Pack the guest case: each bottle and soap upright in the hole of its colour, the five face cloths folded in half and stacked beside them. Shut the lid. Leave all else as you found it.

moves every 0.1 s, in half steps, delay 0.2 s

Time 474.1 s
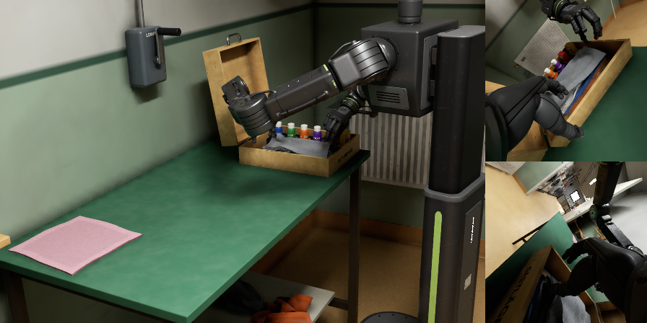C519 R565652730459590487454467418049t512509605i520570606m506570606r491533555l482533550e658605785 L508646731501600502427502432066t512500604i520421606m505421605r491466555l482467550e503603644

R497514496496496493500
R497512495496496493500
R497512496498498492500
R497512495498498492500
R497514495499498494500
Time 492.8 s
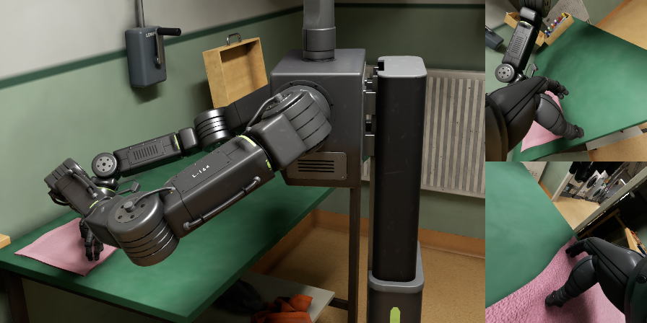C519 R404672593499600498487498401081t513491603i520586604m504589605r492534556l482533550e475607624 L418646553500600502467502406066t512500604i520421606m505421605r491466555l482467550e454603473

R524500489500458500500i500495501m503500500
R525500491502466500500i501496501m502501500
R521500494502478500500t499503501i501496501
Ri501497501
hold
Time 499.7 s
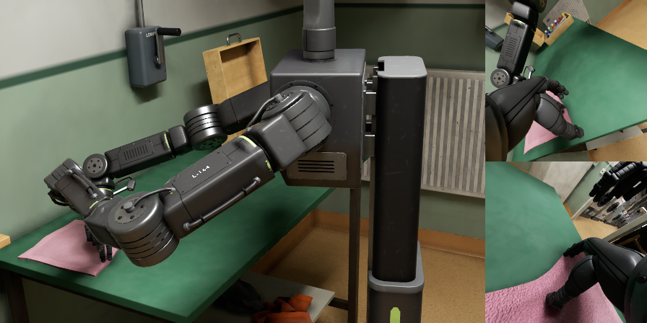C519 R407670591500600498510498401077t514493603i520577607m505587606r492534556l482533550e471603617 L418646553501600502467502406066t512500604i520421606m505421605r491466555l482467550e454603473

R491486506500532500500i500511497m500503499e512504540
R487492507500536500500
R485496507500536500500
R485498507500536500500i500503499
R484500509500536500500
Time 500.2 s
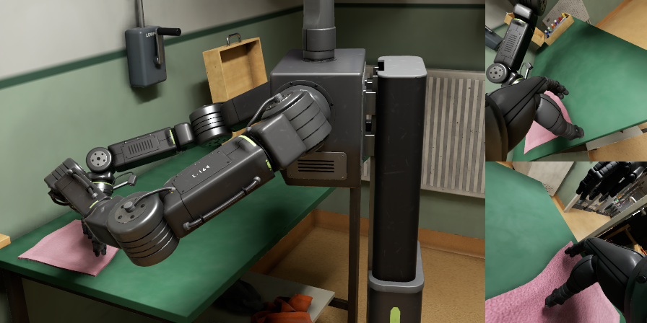C519 R404667592500600499492499400081t513490603i520586605m505589605r492534556l482533550e475605626 L419646553501600502467502406066t512500604i520421606m505421605r491466555l482467550e454603473

R484502509498536500500
R485508509498530500500
R489514508500524500500
R495516505500514500500
R496512503500510500500
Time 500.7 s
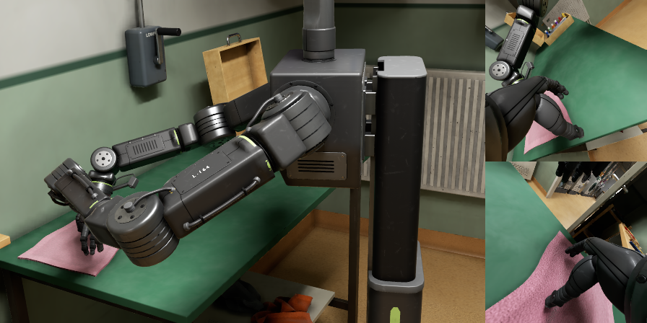C519 R400669594500600498467498406081t513490603i520588605m505589605r492534556l482533550e476606628 L418646553500600502467502406066t512500604i520421606m505421605r491466555l482467550e454603473

hold
R502502500
hold
hold
hold
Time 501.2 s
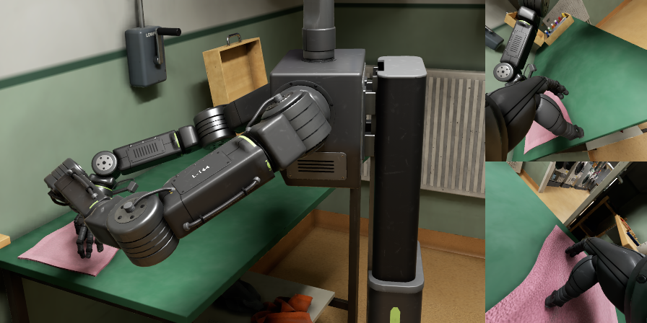C519 R399670594500600498463498407081t513490603i520588605m505589605r492534556l482533550e476607627 L418646553501600502467502406066t512500604i520421606m505421605r491466555l482467550e454603473

hold
hold
R505496503
hold
hold
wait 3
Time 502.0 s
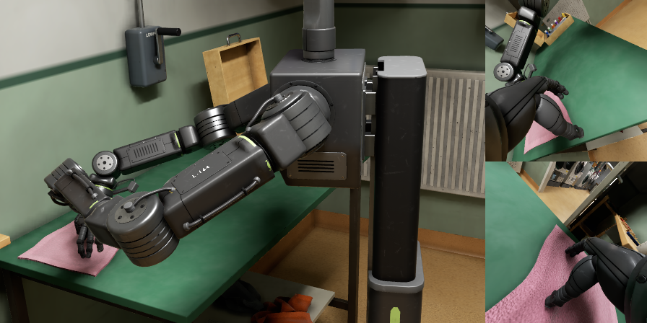C519 R400670594500600498463498407081t513490603i520588605m505589605r492534556l482533550e476607628 L418646553501600502467502406066t512500604i520421606m505421605r491466555l482467550e454603473

hold
R504500499
R504502499
R504504499
R504504501
R504504501
hold
R506502499
R509502496
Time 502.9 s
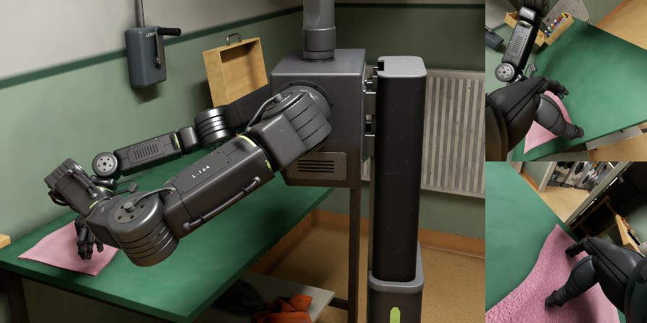C519 R400671594500600498463498407081t513490603i520588605m505590605r492534556l482533550e476607627 L419646553500600502467502406066t512500604i520421606m505421605r491466555l482467550e454603473

R513502495500502500500i500502499
R519502492
R526502489500504500500
R530502486500504500500t502500500i501503499m501500501
R534502485500506500500
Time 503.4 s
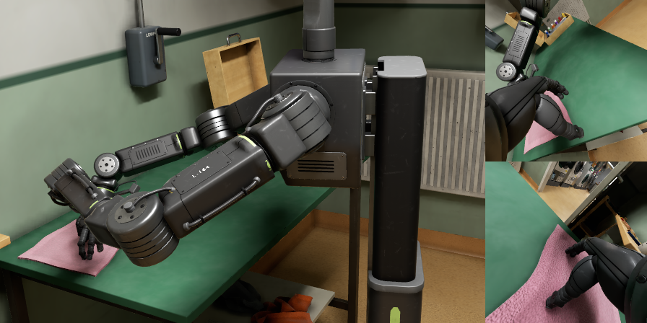C519 R401672593500600498461498408081t511490603i519587605m505589605r492534556l482533550e478609630 L418646553501600502467502406066t512500604i520421606m505421605r491466555l482467550e454603473

R534502485500506500500t503501500i501504499
R536502485500506500500m502500500
R536502485t503502500
R535504483500506498500t504502500i500499500
R533504483t504503501
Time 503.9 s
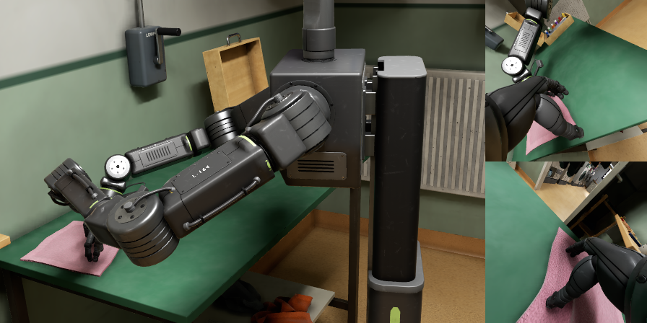C519 R406672591499600498458498409081t511490603i520591604m504590605r492534556l482533550e484611637 L418646553501600502467502406066t512500604i520421606m505421605r491466555l482467550e454603473

R533502483500506498500t503503501m503499500
R533502483500506500500
R535502483m503498500
R536504485500506500500t504502501
R534502485t501500501m502498501
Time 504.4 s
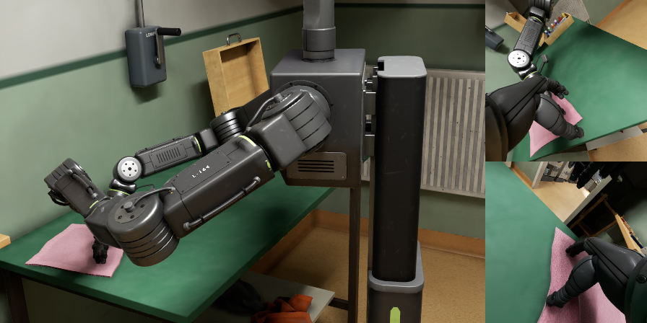C519 R413672587499600498453498412081t514493603i520589604m506590605r492534556l482533550e488613641 L418646553501600502467502406066t512500604i520421606m505421605r491466555l482467550e454603473

R532502485500506498500t498497501
R533502483t498496500m502498501
R534504485502506498500t498497499
R533504483
R533504483502504500500i500499501
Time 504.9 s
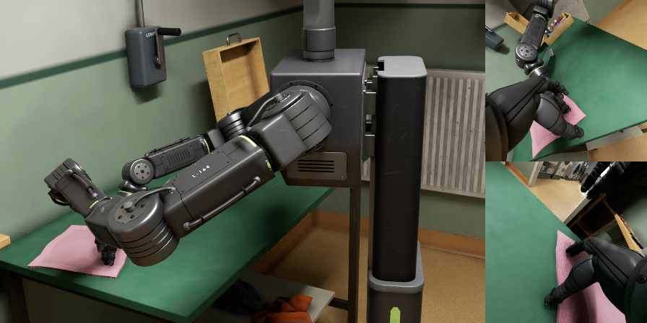C519 R419672585499600498449498414081t514490604i520590604m505590605r492534556l482533550e491614644 L418646553501600502467502406066t512500604i520421606m505421605r491466555l482467550e454603473

R535504483502504500500
R534504485502504498500i500499500
R532504485500504498500m503497501
R526504489
R521504492502502498500i501501499
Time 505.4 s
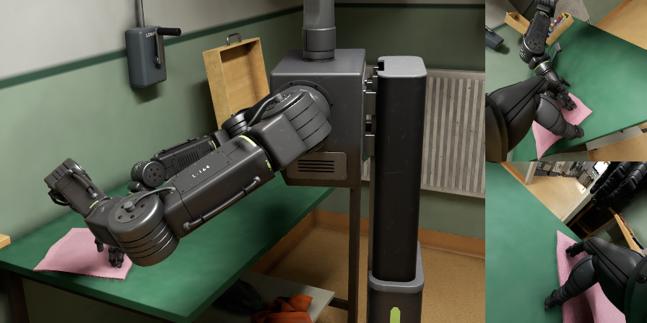C519 R424672582498600498446498416081t513489603i519588605m505591605r492534556l482533550e495616647 L418646553501600502467502406066t512500604i520421606m505421605r491466555l482467550e454603473

R515504493i502502499m503496501
R511504496
Ri502503498m503495500
Ri502504498
hold
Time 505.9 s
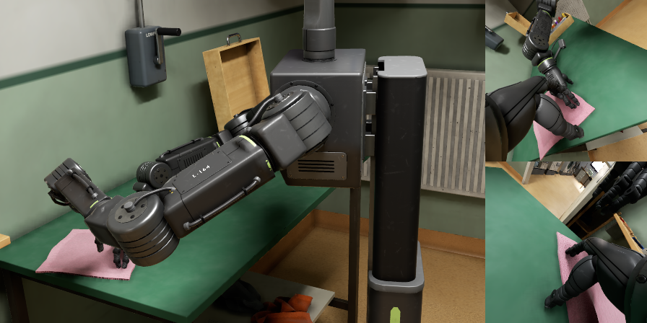C519 R426672581498600498444498417081t513489603i519586605m505590605r492534556l482533550e496616647 L418646553501600502467502406066t512500604i520421606m505421605r491466555l482467550e454603473

Ri502505498
Rm501496501
Ri503505498
hold
hold
Ri501504498
hold
Rm501495501
Rm500495501
Ri500504498m500495502
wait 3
R504500499i500503499m501495501
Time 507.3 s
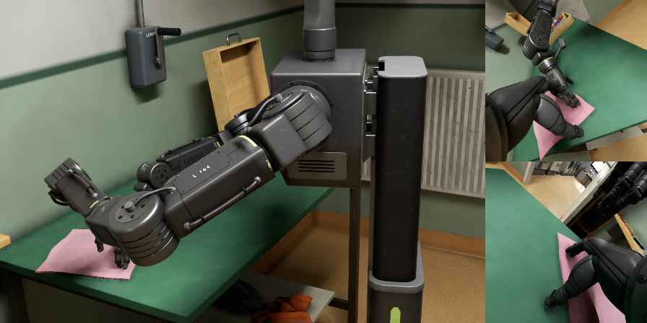C519 R426672581498600498445498417081t513489603i520589604m505590605r492534556l482533550e496616647 L419646553500600502467502406066t512500604i520421606m505421605r491466555l482467550e454603473

R504496499t500502501i500501500m501492501
R504486499
R506474501t500505501i500497501m501495500
R505464505502502500500t500504501i499495501m500497499
R504460511502506498500t500505500i500492501m499498499
R503468524503514495500t500503501i500497501m499500500
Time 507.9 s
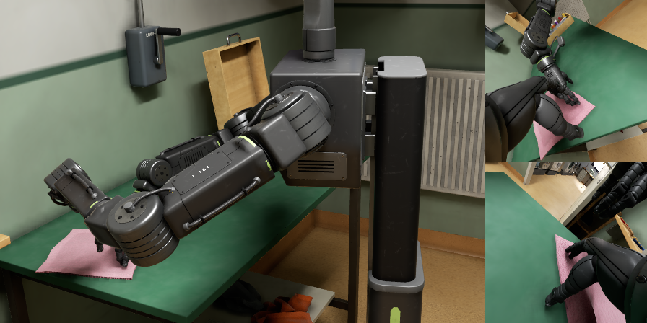C519 R427668581499600499444499417078t513494604i520586605m506583605r492534556l482533550e495615648 L419646553501600502467502406066t512500604i520421606m505421605r491466555l482467550e454603473

R501478536505520495500t500508501i500497501m500497500r500500498l500500499
R501488545507526493500t500504500i500495500m500496500r500500499
R500490549507528493500t500503500i500498500m500498500
R500492551507528493500t500498499m500499500r500500501
R500492551507528493500t500503500i500497500m500495500l500500501
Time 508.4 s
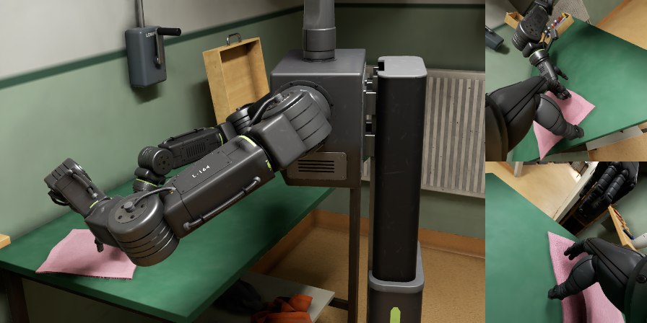C519 R427664588503600502434504425067t513501605i520580606m505579605r492534555l482533550e497613652 L418646553501600502467502406066t512500604i520421606m505421605r491466555l482467550e454603473

R500494551509528492500i500494500m500495500
R500494551509528492500t500506500i500489500m500495500
R498494551509528492500t500503500m500495500
R498494551507528493500t500505500i500496500m500495500
R498504549507528493500i500496500m500495500
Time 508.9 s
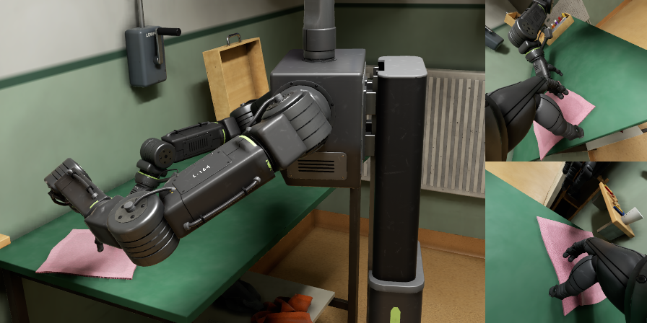C519 R427663599510599506420511440055t513505605i520571606m505574605r492534556l482533550e499611656 L418646553501600502467502406066t512500604i520421606m505421605r491466555l482467550e454603473

R495516548507526493500i500496500m500495500
R493528538505520495500t500503500i500496500m500495500
R493532528503514495500t500503500i500497500
R495528515t500503500
R498518509t500504500
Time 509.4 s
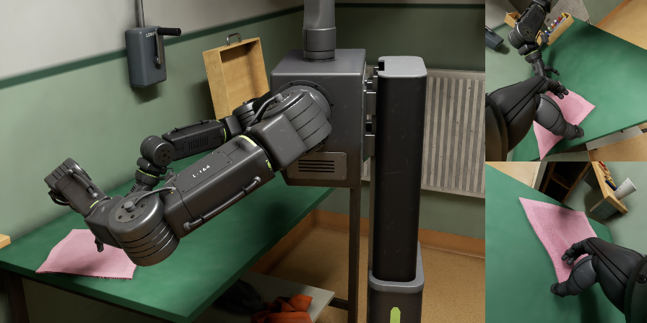C519 R425666608516598508412517455045t513509605i520566606m505566605r492534556l482533550e501611657 L419646553500600502467502406066t512500604i520421606m505421605r491466555l482467550e454603473

R499510504500502500500t500502499i500498499m500498499l500500499
Rt500507499i500496499m500496499r500500498l500500498
Rt500501500i500499500m500499500r500500499l501500500
Ri500502500m500501500
Rr500500501l500500501
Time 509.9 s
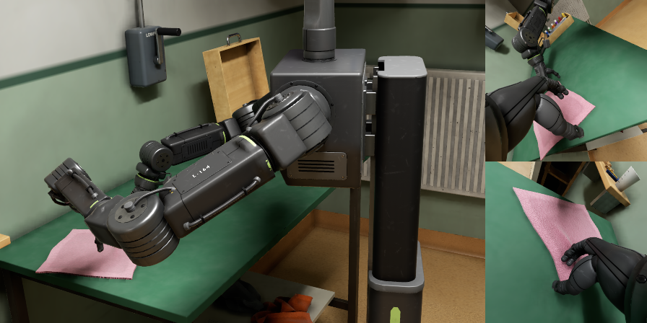C519 R425669609517598507412518457037t513514605i520564605m505564605r492534555l482533550e501612656 L419646553500600502467502406066t512500604i520421606m505421605r491466555l482467550e454603473

Rm500502500
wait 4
R500500500
hold
R502502500
R502502500
R502504500
hold
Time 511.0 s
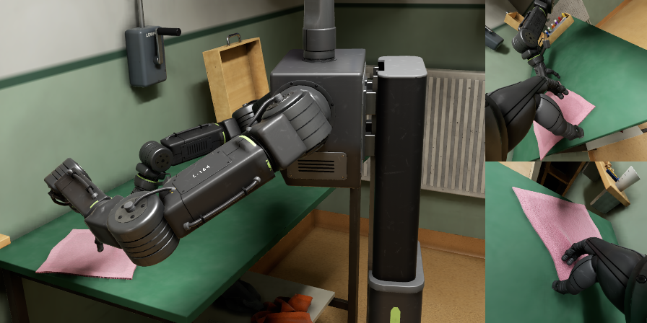C519 R425669609516598507412518457040t513513605i520566605m505566605r492534555l482533550e501612656 L418646553501600502467502406066t512500604i520421606m505421605r491466555l482467550e454603473

R504504497
R505502497
R509502496
R515502495
R523502493
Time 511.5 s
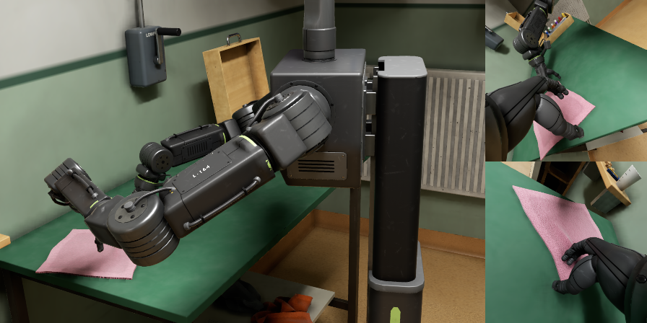C519 R425670609516598507412518457040t513513605i520566605m505566605r492534555l482533550e501612656 L419646553500600502467502406066t512500604i520421606m505421605r491466555l482467550e454603473

R531502490i500499501
R535502489m501499501
R538502486
R540502486
R540502486i501497500
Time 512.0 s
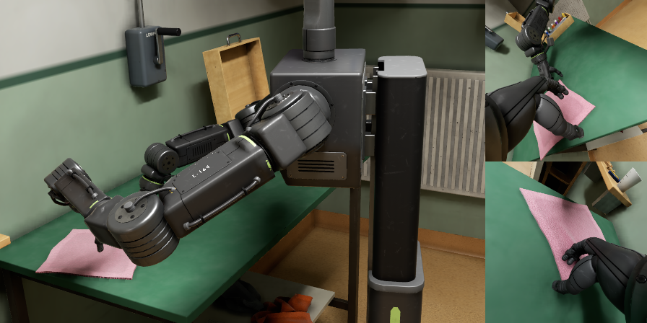C519 R430670607516598507411517457041t513513605i519567606m505566606r492534555l482533550e504613657 L419646553501600502467502406066t512500604i520421606m505421605r491466555l482467550e454603473

R540502488m500499500
R540502486i501496500
R538502486i501496499
R538502486m500499500
R538502488i501496499
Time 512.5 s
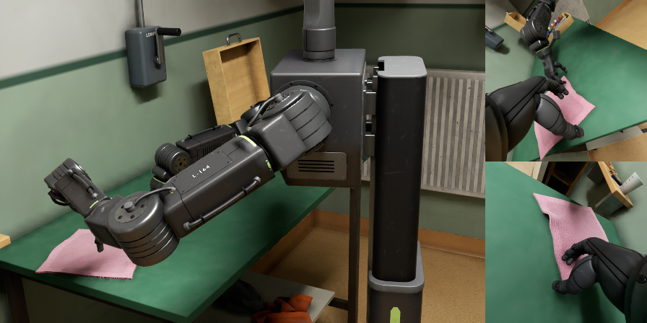C519 R436670605516599507411517457041t513513605i520567606m506566606r492534555l482533550e508614659 L418646553501600502467502406066t512500604i520421606m505421605r491466555l482467550e454603473

R540502488
R540502486i500499500
R538502486i499500500m500498499
R538502486i499501500
R538502486
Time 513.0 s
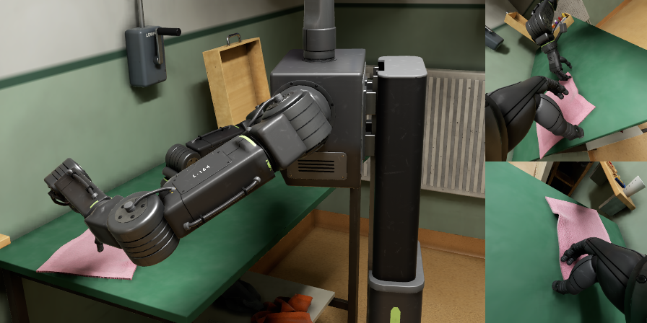C519 R443670602516598507412517457039t513513605i521563605m505566606r492534555l482533550e512614661 L418646553501600502467502406066t512500604i520421606m505421605r491466555l482467550e454603473

R538502488i500501500
R538502488i500501500
R536502489
R531500490
R525500491m501499501
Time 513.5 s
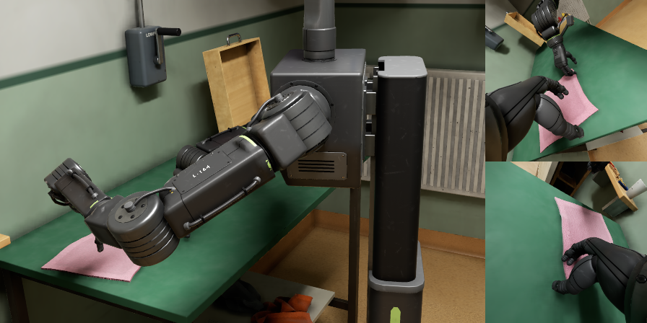C519 R451670600516598507412518457039t513513605i520565605m505565605r492534556l482533550e515615662 L419646553501600502467502406066t512500604i520421606m505421605r491466555l482467550e454603473

R517500493
R511500496m500500501
Rm500501500
hold
hold
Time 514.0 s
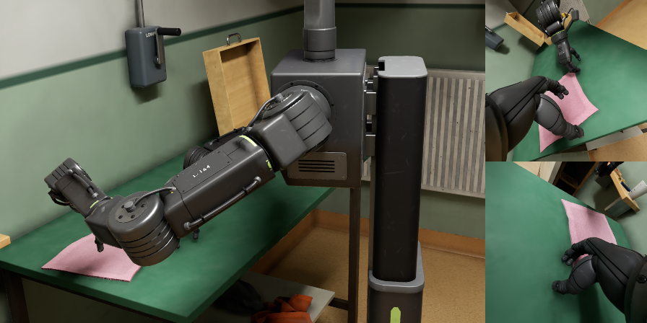C519 R454671598516598507412518457039t513513605i520565605m506564606r492534555l482533550e517615662 L419646553501600502467502406066t512500604i520421606m505421605r491466555l482467550e454603473

R502494500i500501501m500501500
R502486500t500498500i500502500m500502500
R504474497i500502500
R503462495500496502500t500498500i500502500m500502500
R502454487499488504500t500497500i500503500m500503500
R500454480495478507500
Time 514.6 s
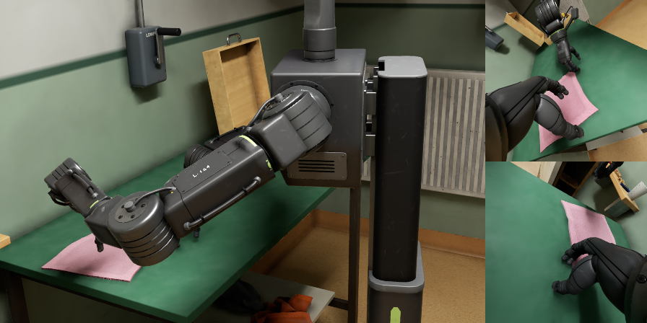C519 R455667598516598508412518456043t513512605i520567605m506567605r492534555l482533550e516614663 L419646553501600502467502406066t512500604i520421606m505421605r491466555l482467550e454603473

R497460474493470507500t500495500i500504500m500505500
R495468473492464510500t500498500i500502500m500502500
R494474471492462510500t500495500i500505500m500505500
R494476471492462510500t500497500i500503500m500502500
R494476471490464510500t500495500i500505500m500505500
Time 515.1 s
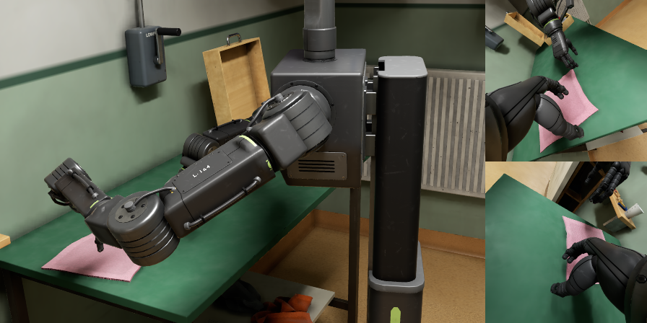C519 R454660594510599506420512441051t513508605i520571605m506571605r492534556l482533550e514612664 L419646553501600502467502406066t512500604i520421606m505421605r491466555l482467550e454603473

R493476473490464510500t500497500i500502500m500502500
R493480477492468510500t500496500i500504500m500504500
R496484480493474507500t500497500m500503500
R497488484495480505500t500497500i500503500
R500490490497488505500
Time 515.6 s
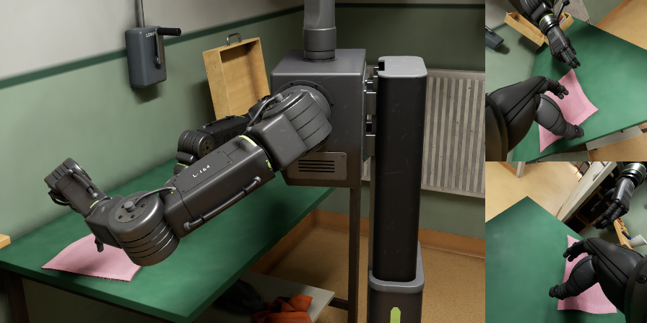C519 R452656588502600502437503422062t513502605i520577605m506576605r492534556l482533550e511610664 L419646553500600502467502406066t512500604i520421606m505421605r491466555l482467550e454603473

R501494494498492502500
hold
hold
hold
hold
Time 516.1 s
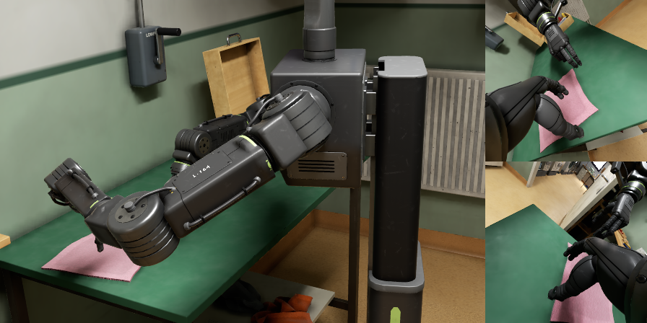C519 R451654587500600500444500417066t513500605i520579605m506578605r492534556l482533550e511609664 L419646553500600502467502406066t512500604i520421606m505421605r491466555l482467550e454603473

B500497495
B499489481
B497478463
B496470450
B495467445
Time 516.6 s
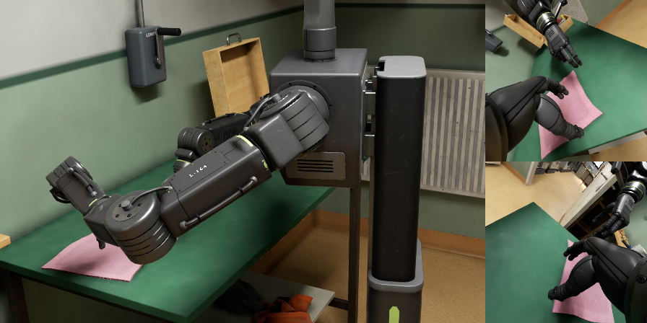C519 R456654599500600501438501422066t513500605i520579605m506578605r492534556l482533550e519609670 L421646568501600503460503408066t512500604i520421606m505421605r491466555l482467550e452603483

B496470450
B497478463
B499489482
B505496489
B514495484
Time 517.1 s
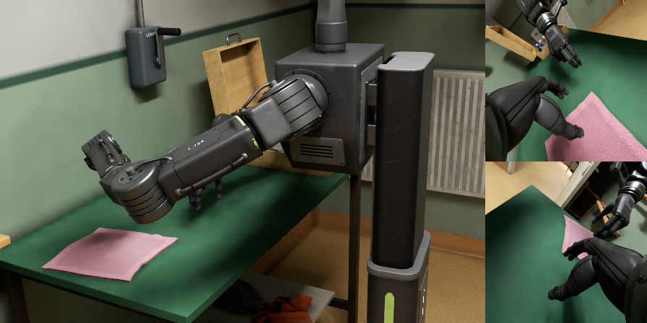C519 R469654623499600500427500431066t513500605i520579605m506578605r492534556l482533550e542609685 L430646598501600502448502415066t512500604i520421606m505421605r491466555l482467550e448603511

B519492476
B516493480
hold
hold
hold
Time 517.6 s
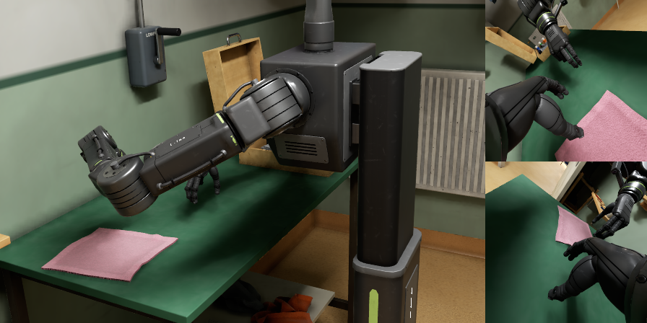C519 R466655634500600499424500435066t513500605i520579605m506578605r492534556l482533550e545609691 L425647611501600501443502418066t512500604i520421606m505421605r491466555l482467550e439603523

hold
hold
hold
hold
hold
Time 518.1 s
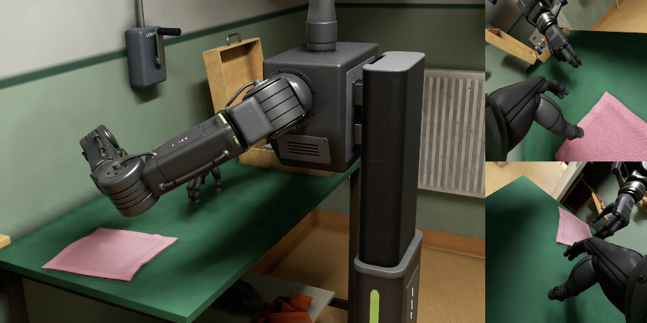C519 R467655633500600500424500435066t513500605i520579605m506578605r492534556l482533550e544609691 L426646609501600502443502418066t512500604i520421606m505421605r491466555l482467550e440603522

hold
hold
hold
hold
R497500495500498500500 L498500498
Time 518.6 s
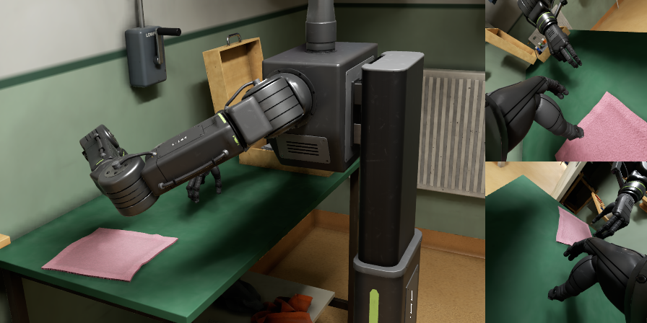C519 R467654632500600500424500435066t513500605i520579605m506578605r492534556l482533550e544609691 L426646609501600502443502418066t512500604i520421606m505421605r491466555l482467550e440603522

R494500489 L495502495500498500500
R484502479500494500500 L486504493500496500500
R473502467500490500500m500501500 L477508488500494500500
R460504453500486500500 L465514487500494500500
R452506442500482500500 L456518482500492500500
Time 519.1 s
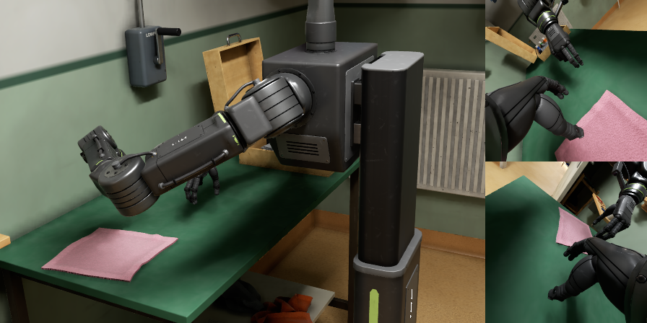C519 R464655630500600500426500433066t513500605i520579605m506578605r492534556l482533550e541611689 L424647608501600502445502417066t512500604i520421606m505421605r491466555l482467550e440603522

R444506436500480502500 L451520481500490500500
R442506432498480502500 L449520480500490502500t500501500
R442508432498480502500 L449520480500490502500
R442506432498480502500 L449520480500490500500
R444506432500480500500 L449520480500488500500
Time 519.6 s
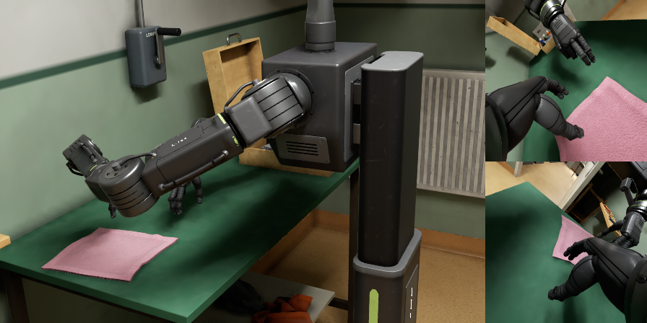C519 R453657617500600500435500424067t513500605i520579605m506579605r492534556l482533550e526614681 L414651604501600502450502413067t512501604i520421606m505421605r491466555l482467550e440603523

R444506432500480500500t500499500i500501500 L449520480500488500500i500499500m500499500
R442506432500480502500 L449518480500488502500
R442506432498480502500 L449518480500490502500
R442506434498480502500 L449520482500490502500
R444508434498480502500m500501500 L451522481500490500500
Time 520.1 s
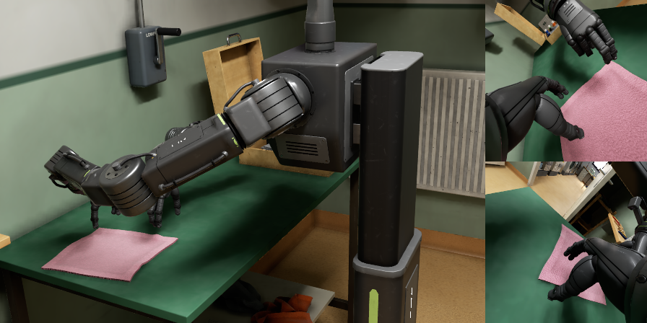C519 R439658602500600499449499414068t512499605i520579605m506579605r492534556l482533550e511615668 L402656600501600502458503409068t512501604i520420606m505421605r491466555l482467550e440604525

R444508434500480502500 L456528484500490500500
R444510434500480502500 L460534485500492500500
R449522439500482502500e444480413 L471544489
R456536445498486502500e451476420 L482548491
R468544462e465480436 L491548496498498502500
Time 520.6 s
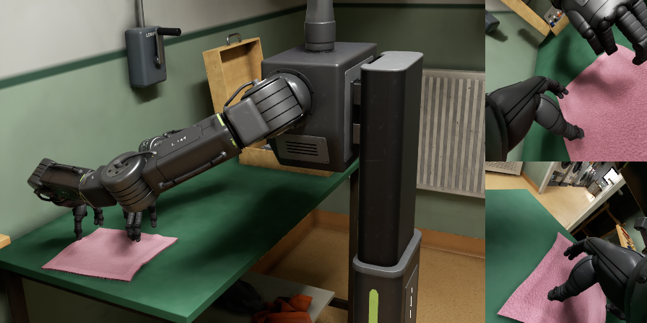C519 R428661589500600499460499408069t512499605i520579605m506580605r492534556l482533550e498612651 L393662597502600503463504407068t512501604i520420606m505420605r491466555l482467550e440604532

R481546477500496502500e476486452 L496540499
R492538489e485492468 L500528500
R497528496e490494480 L502518500
hold
hold
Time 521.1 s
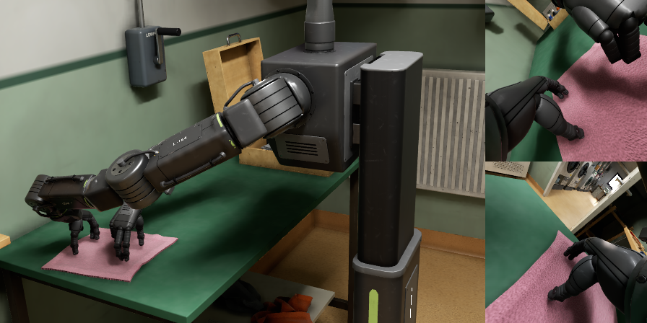C519 R423670584500600499464499407069t512499605i520579605m506580605r492534556l482533550e493609642 L391670596501600503464503407068t512501604i520420606m505420605r491466555l482467550e441606538

hold
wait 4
R505498503 L506496501
hold
hold
hold
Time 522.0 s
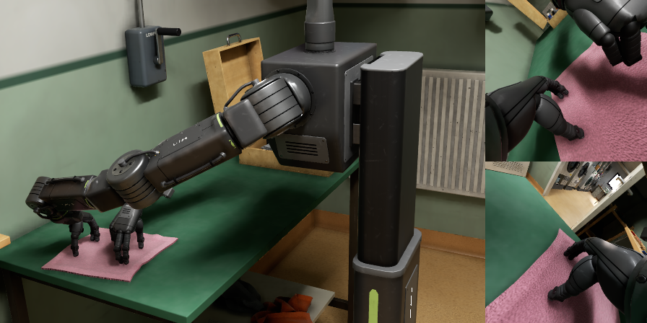C519 R423671584499600499464499407069t512499605i520579605m506580605r492534556l482533550e493609642 L392670596501600502464503407068t512501604i520420606m505420605r491466555l482467550e441606538

hold
L504500501
R504502499 L504502501
R504504499 L504504501
R502506502 L504504499
R502506502 L504506499
R502508502m499500500 L504506499
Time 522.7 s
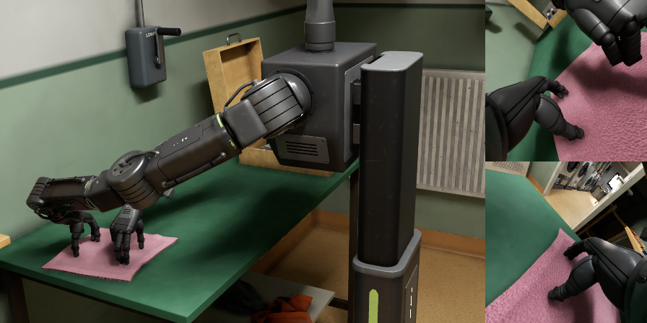C519 R423671584499600499464499407069t512499605i520579605m506580605r492534556l482533550e493609642 L392671596501600502464503407068t512501604i520420606m505420605r491466555l482467550e441606539

hold
R502504502 Lt501500500
Lm500499500
hold
hold
